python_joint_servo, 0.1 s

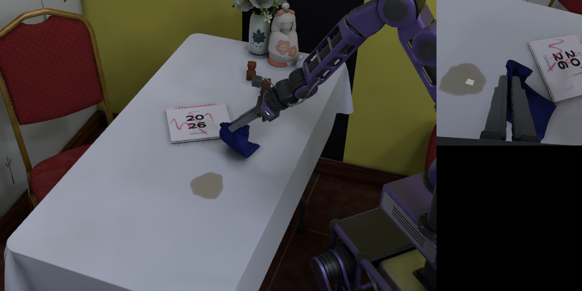R joints -35 30 3 117 136 20 27, 455 422 881, 40 64 -65, 85 -53 0, 5. Torso joints 45. Camera -931 1037 2003, 73 -30 -62, -39 -92 -1
arm.servo_j([-0.616, 0.531, 0.059, 2.050, 2.380, 0.355, 0.476])
arm.gripper.move(0.005)
torso.move(0.045)

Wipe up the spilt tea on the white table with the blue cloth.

arm.servo_j([-0.686, 0.596, 0.068, 1.996, 2.403, 0.366, 0.448])
arm.gripper.move(0.004)
